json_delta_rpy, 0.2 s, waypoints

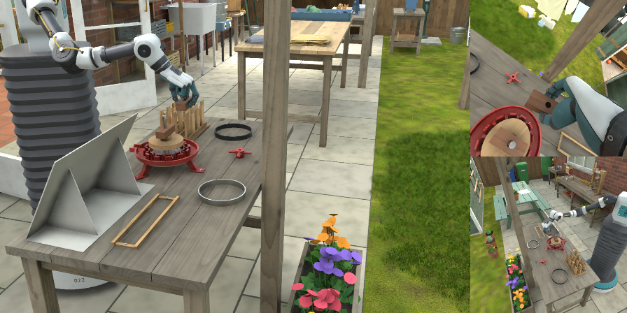R 516 -585 1028, 5 13 -99, 94 -34 0, 31, tips 16 23 124, 23 69 125, 6 69 125, -10 43 56, -22 42 51. Base. Camera 429 -2175 1509, 15 90 -40, 99 -17 -1

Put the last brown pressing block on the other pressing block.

{"arm": {"position": {"x": 1.8, "y": 0.1, "z": -0.6}, "grip": 0.17, "thumb": {"thumb_x": 1.6, "thumb_y": 17.8, "thumb_z": -4.6}, "index": {"index_x": -0.9, "index_y": -9.0, "index_z": -2.3}, "middle": {"middle_x": 0.2, "middle_y": -8.2, "middle_z": -2.4}, "ring": {"ring_x": -0.1, "ring_y": -0.3, "ring_z": -0.1}, "little": {"little_x": 0.4, "little_y": 0.0, "little_z": 0.0}}, "base": {"forward": -27.1, "left": 27.8, "turn_left": -4.2}}
